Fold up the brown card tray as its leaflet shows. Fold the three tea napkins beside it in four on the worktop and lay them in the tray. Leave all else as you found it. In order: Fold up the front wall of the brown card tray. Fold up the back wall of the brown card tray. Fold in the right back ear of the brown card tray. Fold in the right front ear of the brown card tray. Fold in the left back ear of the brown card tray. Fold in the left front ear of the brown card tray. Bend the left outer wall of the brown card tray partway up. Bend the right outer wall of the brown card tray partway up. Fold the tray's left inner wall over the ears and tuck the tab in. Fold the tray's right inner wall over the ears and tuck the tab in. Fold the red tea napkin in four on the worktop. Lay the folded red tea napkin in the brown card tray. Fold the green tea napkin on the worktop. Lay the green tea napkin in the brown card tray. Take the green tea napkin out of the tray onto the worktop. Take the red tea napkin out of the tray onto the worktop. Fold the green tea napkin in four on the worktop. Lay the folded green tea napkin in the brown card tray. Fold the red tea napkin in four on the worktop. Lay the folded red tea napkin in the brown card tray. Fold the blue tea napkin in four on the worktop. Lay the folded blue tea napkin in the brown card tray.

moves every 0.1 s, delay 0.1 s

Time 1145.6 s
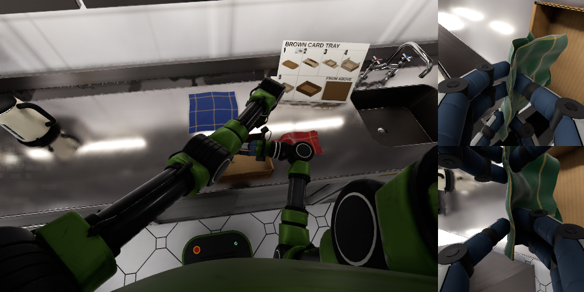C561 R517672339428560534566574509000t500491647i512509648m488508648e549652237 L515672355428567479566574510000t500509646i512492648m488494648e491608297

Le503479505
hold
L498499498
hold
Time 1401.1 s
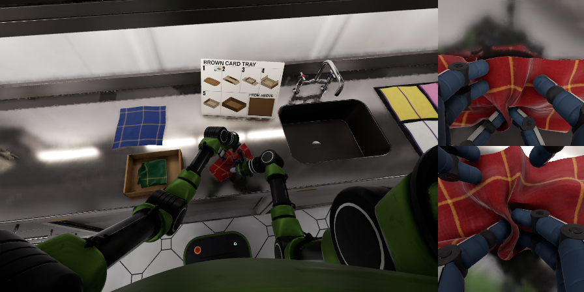C561 R520726347471584546585500553000t500492643i512509645m488508644e551655248 L511721361500600499584500554045t500532645i512469646m488470647e460645275

L499501499
L499503499
L499506498
L499507498501500500500
L500508498
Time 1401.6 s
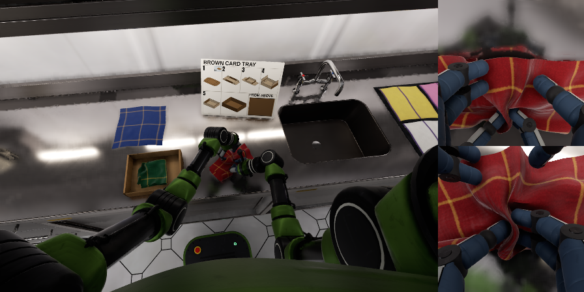C561 R520726347471584546585500553000t500492643i512509645m488508644e551655248 L510722361500600499584500554045t500532645i512469646m488470647e460645276

L500509498
L500508498
L500507498
hold
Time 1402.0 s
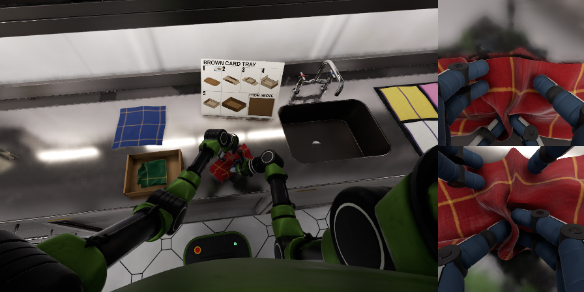C561 R520726347471584546585500553000t500492643i512509645m488508644e551655248 L511725361500600500584500554045t500532645i512469646m488470647e461644276

hold
hold
hold
Lt500496500i500504500m500505500
Lt500495500i500505500m500506500
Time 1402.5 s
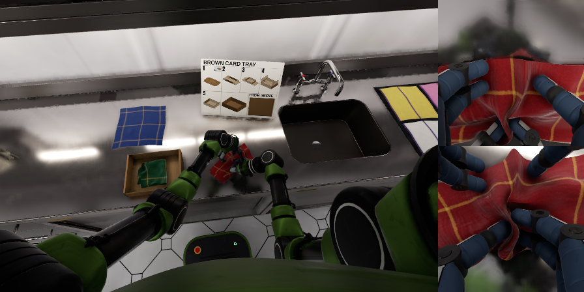C561 R520726347471584546585500553000t500492643i512509645m488508644e551655248 L511726361500600500584500554045t500532645i512469646m488470647e461644276

Lt500495500i500505500m500506500
Lt500495500i500505500m500506500
Lt500495500i500505500m500506500
Lt500495500i500505500m500506500
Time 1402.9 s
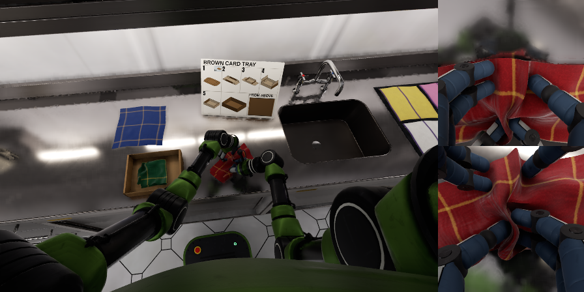C561 R520726347471584546585500553000t500492643i512509645m488508644e551655248 L511726361500600500584500554032t500525645i512476646m488477647e461644276

Lt500495500i500505500m500506500
Lt500495500i500505500m500506500
Lt500495500i500505500m500506499
Lt500495500i500505500m500506499
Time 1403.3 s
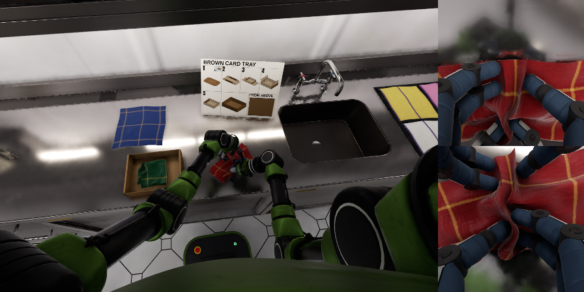C561 R520726347471584546585500553000t500492643i512509645m488508644e551655248 L511726361500600500584500554019t500519645i512481646m488484647e461644276

Lt500495500i500505500m500506500
Lt500495500i500505500
Lt500495500i500505500m500505500
Lt500495500i500505500m500506500
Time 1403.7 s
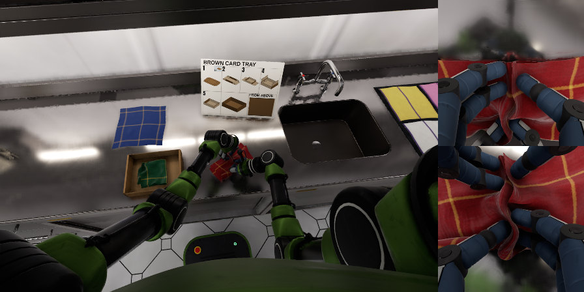C561 R520726347471584546585500553000t500492643i512509645m488508644e551655248 L511726361500600500584500554008t500513645i512487647m488490647e461644276

Lt500495500i500505500m500506500
Lt500495500i500505500m500506500
Lt500494500i500506500m500508499
Lt500498499i500507499
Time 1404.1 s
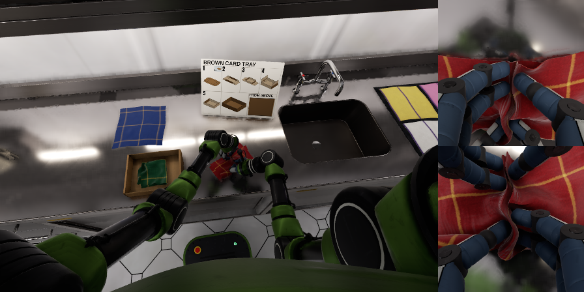C561 R520726347471584546585500553000t500492643i512509645m488508644e551655248 L511726361500600500584500554002t500511647i512491647m488493648e461644276

Rm500497499 Li500508499m500505498
Lt500493497i500504498m500506497
Lt500488496i500505497m500509496
Lt500484494i500508496m500512495
Lt500483493i500510495m500514494
Li500511495
hold
